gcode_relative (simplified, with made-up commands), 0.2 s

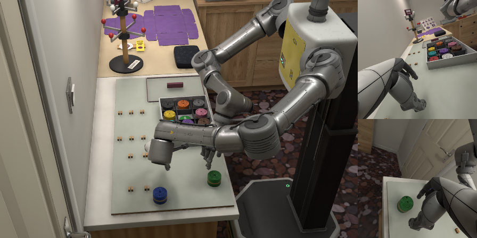R 443 240 98, -1 0 -100, 66 75 -1, 39, tips 12 13 134, 16 89 136, 7 47 80, -11 43 71. L 631 214 95, -21 -22 -95, -38 92 -13, 40, tips 12 -12 134, 17 -89 135, 7 -47 80, -11 -43 71. Base. Camera 698 1384 1217, -8 -78 -62, -99 10 0

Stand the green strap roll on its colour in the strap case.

T1 G91 G1 X-0.1 Y21.1 Z-12.7 A0.1 B-0.1 C-1.9 S39.0
T2 G91 G1 X8.6 Y44.6 Z-0.4 A0.5 B4.2 C8.3 S39.9
